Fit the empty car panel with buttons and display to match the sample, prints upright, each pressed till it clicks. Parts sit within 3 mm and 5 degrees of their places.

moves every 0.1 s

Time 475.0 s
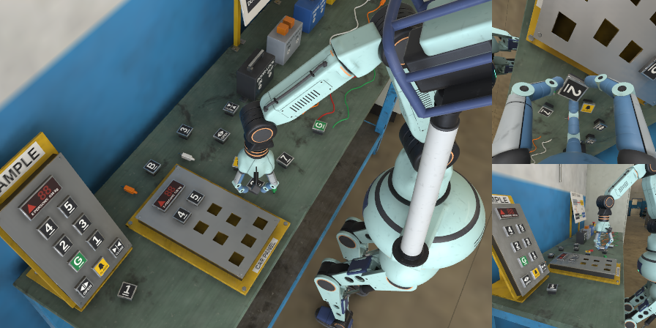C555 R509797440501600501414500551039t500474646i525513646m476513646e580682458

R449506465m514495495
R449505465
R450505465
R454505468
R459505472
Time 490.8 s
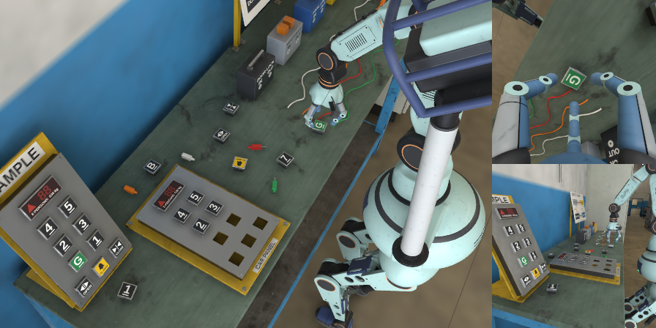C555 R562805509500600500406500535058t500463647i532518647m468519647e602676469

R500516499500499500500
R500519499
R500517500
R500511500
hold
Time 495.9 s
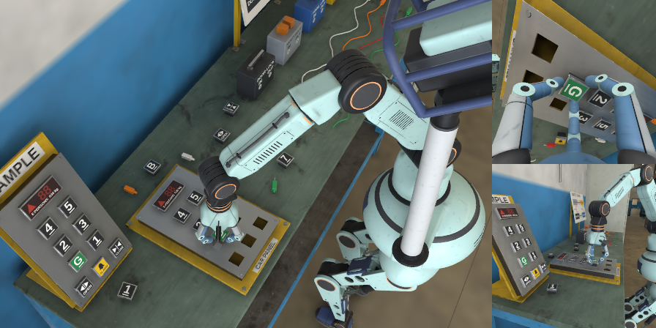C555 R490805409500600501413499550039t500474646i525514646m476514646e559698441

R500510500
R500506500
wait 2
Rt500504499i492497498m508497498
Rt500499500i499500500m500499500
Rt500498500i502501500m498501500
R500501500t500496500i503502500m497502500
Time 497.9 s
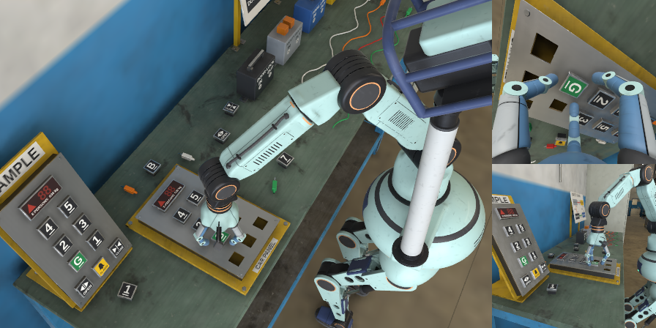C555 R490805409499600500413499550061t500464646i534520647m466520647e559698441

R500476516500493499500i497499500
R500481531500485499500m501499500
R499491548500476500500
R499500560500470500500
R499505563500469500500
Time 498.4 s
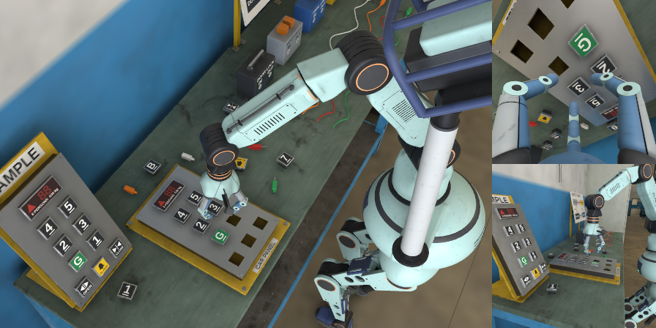C555 R490797429500600500402500518057t500464646i532519647m468518647e563692451

R499507563501469500500
R499507562501469500500
R499507563501468500500
R499507563501469500500
R499508562501469500500
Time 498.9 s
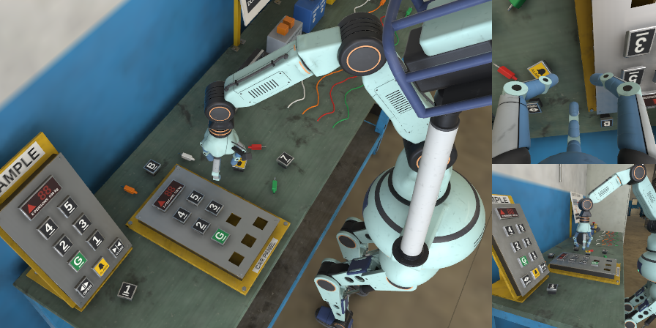C555 R489801460499600500406499466057t500464646i532519647m468518647e564693464

R499508563501468500500
R499507559501470500500
R499506555501473500500
R499505543501478500500
R499503528501485500500
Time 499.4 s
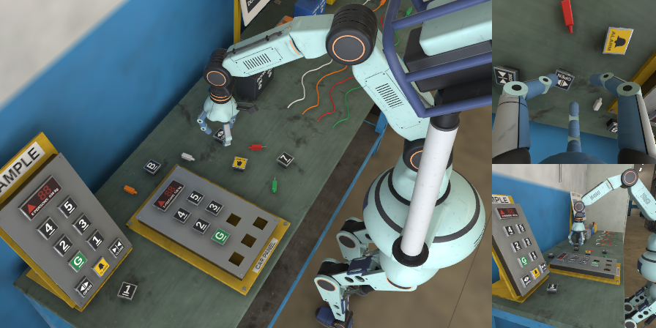C555 R488805492500600499437499423057t500464646i532519647m468518647e561697476

R499502515501492500500
R500500506
hold
hold
hold
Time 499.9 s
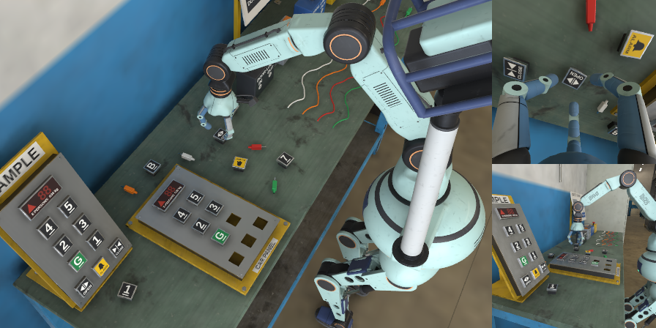C555 R488805498500600500445500416057t500464646i532519647m468518647e560698477

hold
R500509500
R500517499
R500521499
R500519500500499500500
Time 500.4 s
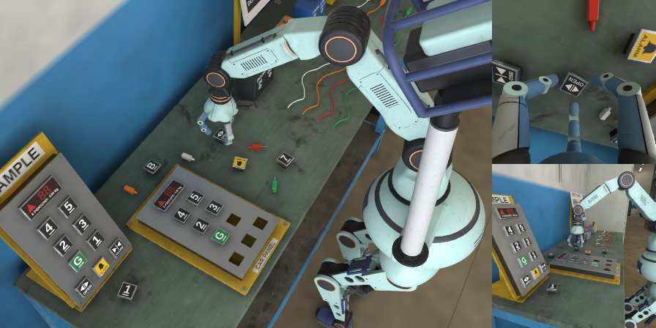C555 R488812497500600500445500416057t500464646i532519647m468518647e558700478

R500512500
hold
hold
hold
Rt500511501i489493500m511494500
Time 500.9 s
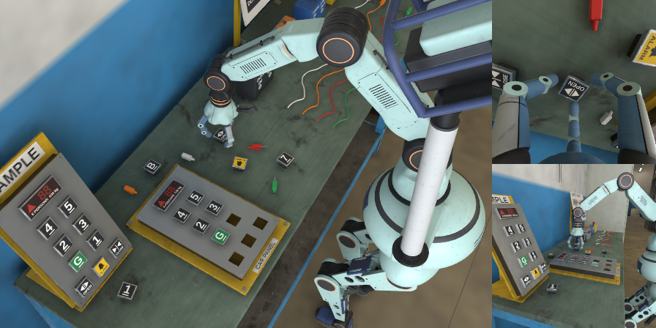C555 R488814497500600500446500416056t500464646i531518647m468518647e557701478

hold
Rt500512500i489493499m511494500
Rt500501499i496498498m503499499
Rt500504497i491495495m508496496
Rt500508496i486493493m514493493
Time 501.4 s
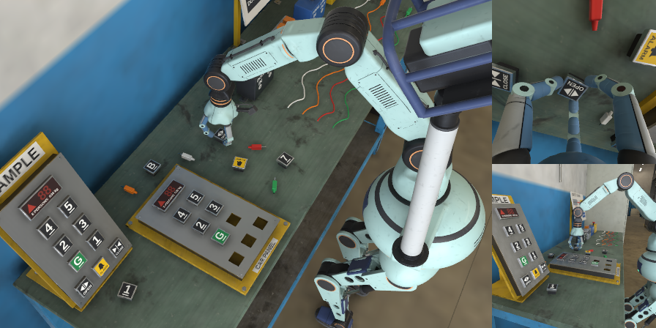C555 R488814497500600500446500416040t500473646i524513647m475513647e557701478

Rt500510496i486493494
hold
hold
R500493500t500508497
R500484500
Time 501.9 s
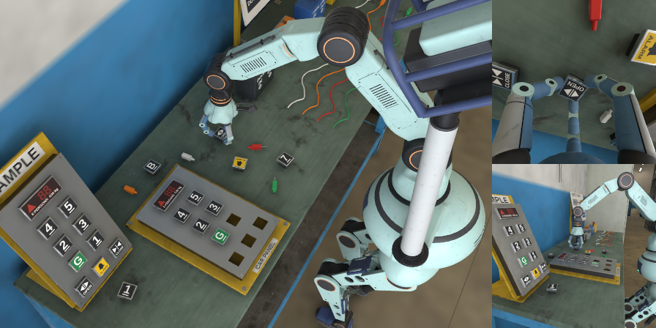C555 R488813497500600500446500416039t500473646i524513646m475513646e558701478

R501476499
R501470495
R502464482
R504462467
R506475452
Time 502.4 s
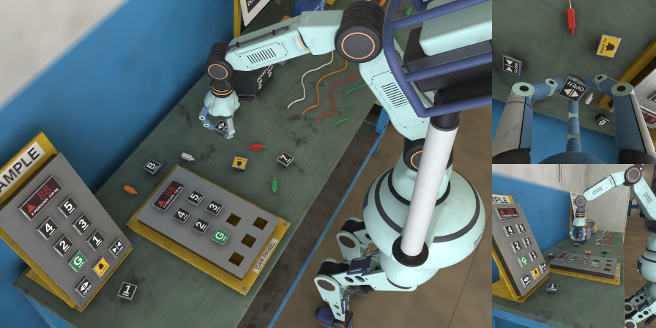C555 R489795487499600500446500416039t500473646i524513646m475513646e565693473

R506490443500499500500
R506500439
R507504439
R507505439499499499500
R507505438i486495495
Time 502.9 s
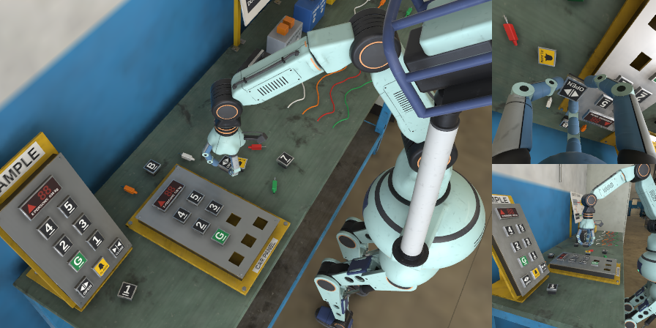C555 R493795454500600501447501415039t500473646i524513646m475513646e569689461

R506505439499499500500
R507505439
R507505439
R506505439499499500500
R506505439m515495494
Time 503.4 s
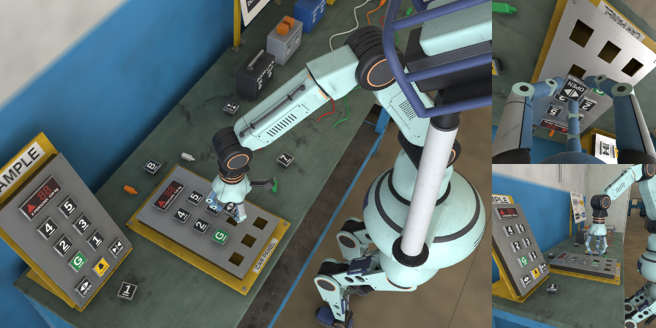C555 R497798421500600501448501414039t500473646i524513646m475513646e568690449

R507505439
R506503445499499500500
R505503452
R503503466
R502502479
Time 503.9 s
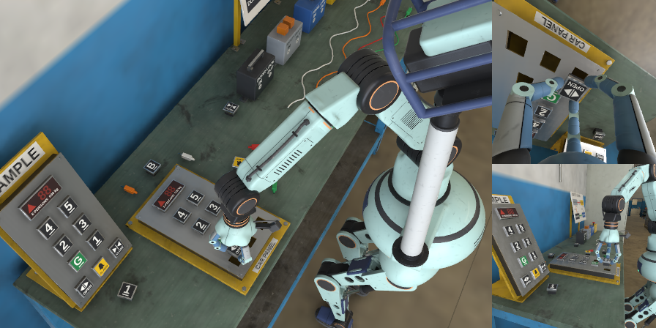C555 R500800396500600501449501414039t500474646i524513646m475514646e565694437

R501501491
hold
R500499500
hold
hold
hold
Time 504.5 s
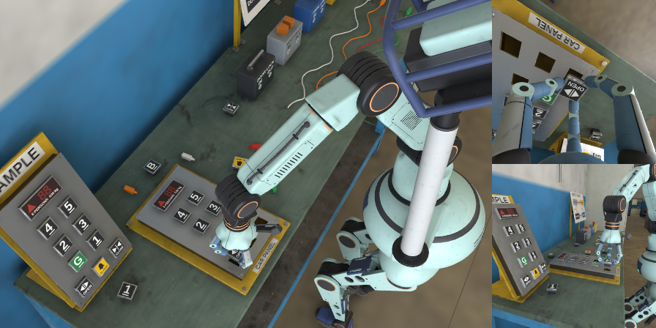C555 R501800394500600500449500414039t500474646i524513646m475514646e565694436

R500505500
R500510500
R500513500
R500514501
R500513501
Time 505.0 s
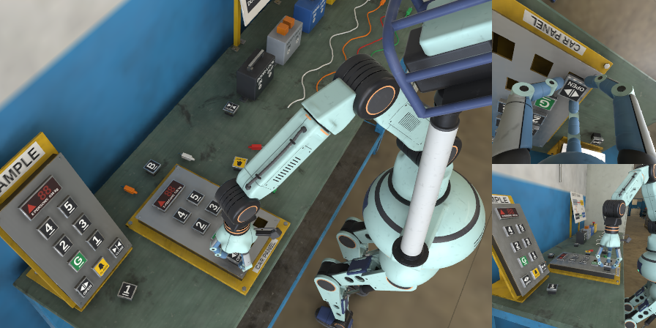C555 R501805395500600500449500414039t500474646i524513646m475514646e563696435

R500510500
R500505500
hold
hold
Rt500504499i492497498m508497498
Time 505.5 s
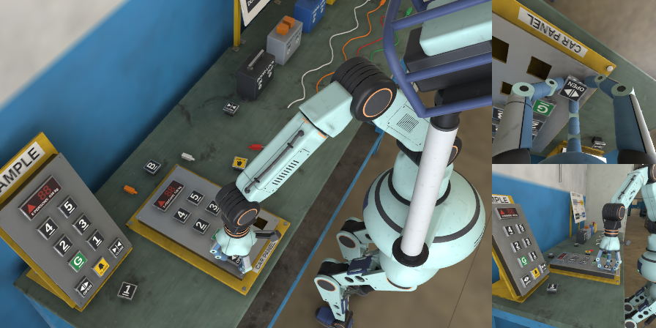C555 R501807395500600500449500414039t500474646i524513646m475514646e562697435

Rt500499500i499500500m501500500
Rt500498500i502501500m498501500
Rt500496500i504502500m497502500
Rt500492500i507504500m494504500
Ri507505500
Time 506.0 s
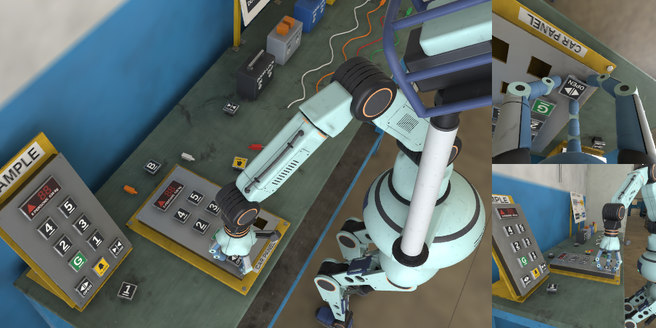C555 R501807395500600500449500414051t500467646i529516647m471516647e562696435

Ri507505500
Rm499501500
Rt500499501
hold
Ri500501500
hold
Ri499500500
R500496500m500501500
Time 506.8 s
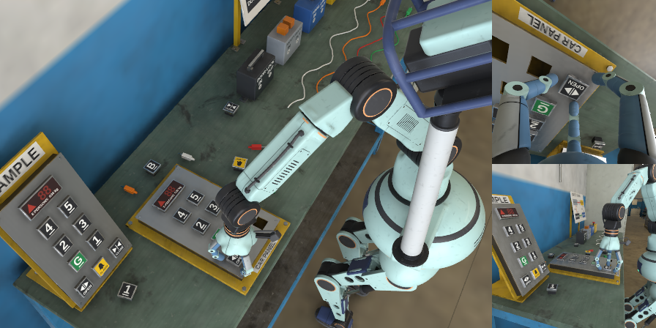C555 R501807395500600500449500414059t500463647i534520646m468518647e562696435

R500486500i498499500
R500478506500499500500
R501476517500498500500i498499500
R501482534500496500500i499499500
R501493551501494499500
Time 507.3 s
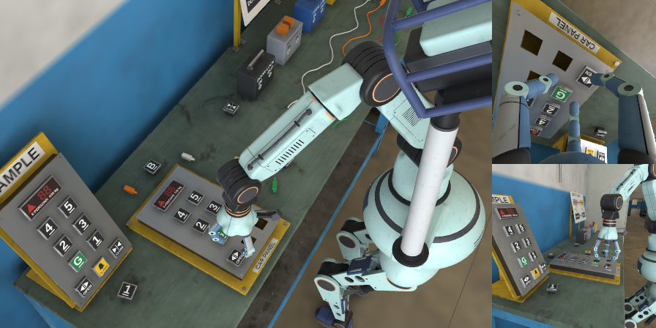C555 R501798402499600500452499412058t500463647i532519646m469519647e567691440

R502502562501493499500
R502507565500493500500
R502508565500493500500
R502508564501493500500
R501509564501493500500
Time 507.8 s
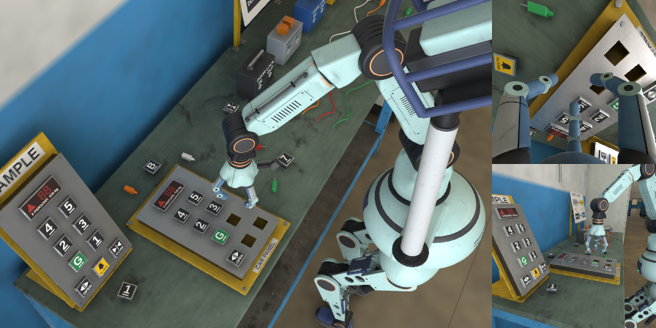C555 R501801440500600499465499406058t500463647i532518646m469519647e571687455

R501509564501493500500
R502509562501493500500
R502508558501494500500
R501506546501495500500
R500504529501496500500
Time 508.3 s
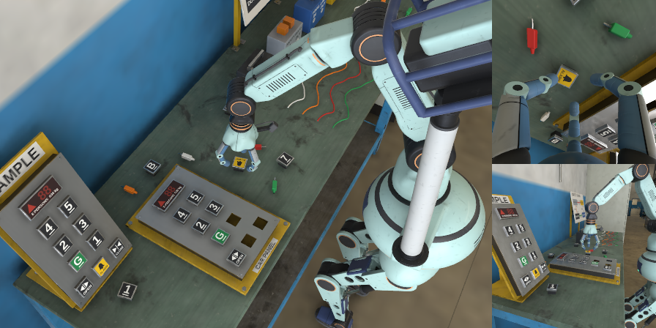C555 R502805470500600499476499403058t500463647i532518646m469519647e571688466

R500502516
hold
hold
hold
hold
hold
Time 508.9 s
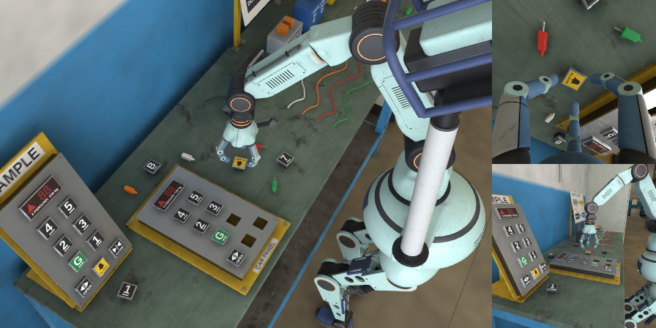C555 R502805472500600500477500403058t500463647i532518646m469519647e570688467

R499508500
R499516500
R500520500
R500518500
R500511500
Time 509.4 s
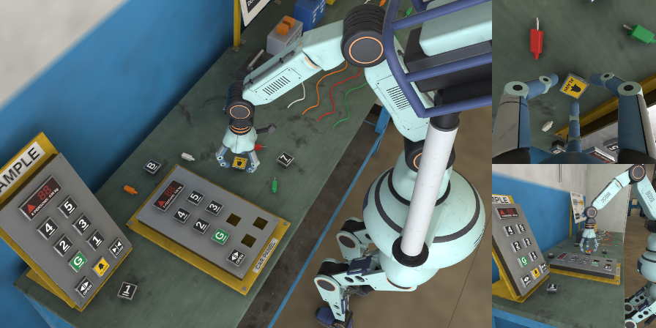C555 R502812472500600500477500403058t500463647i532518646m469519647e566691467

hold
hold
hold
Rt500513500i490494500m510494500
hold
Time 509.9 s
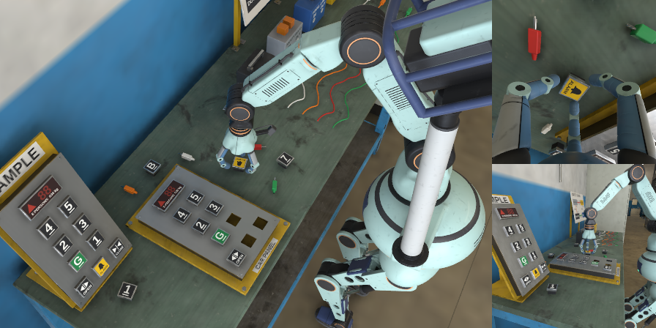C555 R502814472500600500477500403046t500470647i528516647m473516647e566691468

Rt500512500i490494500m511493500
Rt500502499i499500499m502499499
Rt500505497i494497497m507496497
Rt500509496i488494495m512493494
Rt500512495i484491493m515491493
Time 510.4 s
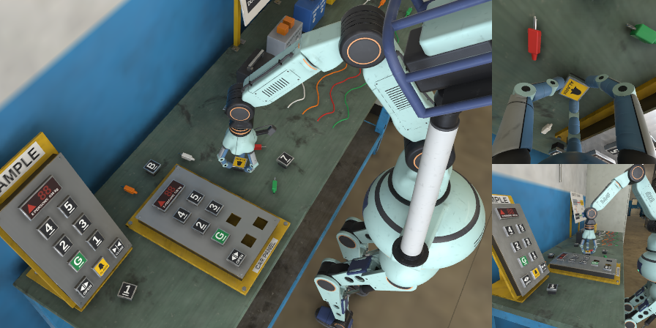C555 R502814472500600500477500403039t500475646i525514646m476514647e566691468

Rt500511496i485492494
hold
Rm515493494
hold
hold
R500493500
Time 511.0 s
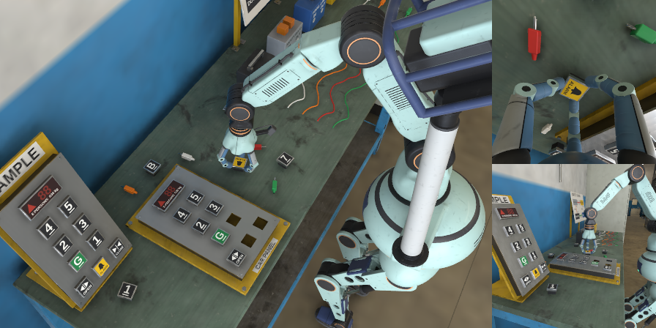C555 R502814472500600500477500403038t500475646i525514646m476514646e566691468

R500485500
R501477498500502500500
R501472494500505500500
R501468481500515500500
R503469467500527500500
